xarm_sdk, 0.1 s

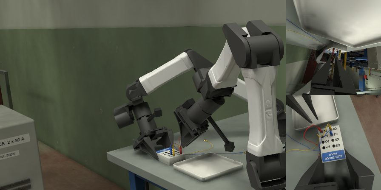R 404 -47 14, -39 38 -84, 69 72 1, 60. L 323 -6 61, 71 -31 -64, 40 92 0, 13. Camera 9 1286 491, 31 -93 -20, -95 -30 -9
right.set_servo_cartesian([404.0, -46.6, 14.2, 179.4, -33.3, 136.7])
right.set_gripper_position(675)
left.set_servo_cartesian([322.8, -6.4, 60.9, -179.9, 50.5, 156.5])
left.set_gripper_position(142)

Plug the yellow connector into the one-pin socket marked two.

right.set_servo_cartesian([404.0, -46.6, 14.2, 179.5, -33.3, 136.6])
right.set_gripper_position(561)
left.set_servo_cartesian([331.4, -1.0, 66.8, -179.7, 51.1, 156.4])
